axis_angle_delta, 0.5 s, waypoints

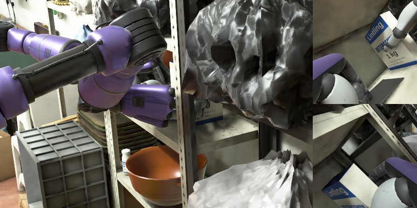R 847 -53 108, 97 18 -17, 19 -98 0, 56, tips 25 41 217, 36 124 219, 7 123 219, -22 121 213, -48 121 191. L 863 169 28, 51 -35 -79, -65 44 -62, 0, tips 37 -77 141, 30 -84 218, 10 -76 130, -18 -70 116, -39 -68 104. Camera 57 -1507 614, 39 87 -31, 90 -43 -7

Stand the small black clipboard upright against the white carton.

right position: 0.0 0.0 0.1; rotation: 0.94 0.04 -0.35 0.2; gripper: 4.1; thumb: 0.3 3.1 -0.8; index: -0.1 -1.8 -0.4; middle: 0.0 -1.0 -0.3; ring: 0.0 -0.5 -0.1; little: 0.0 0.0 0.0
left position: -0.3 -6.6 -0.8; rotation: 0.72 0.69 0.00 0.3; thumb: 0.0 0.0 0.0; index: 0.0 -0.1 0.0; middle: 0.0 0.0 0.0; ring: 0.0 0.0 0.0; little: 0.0 0.0 0.0
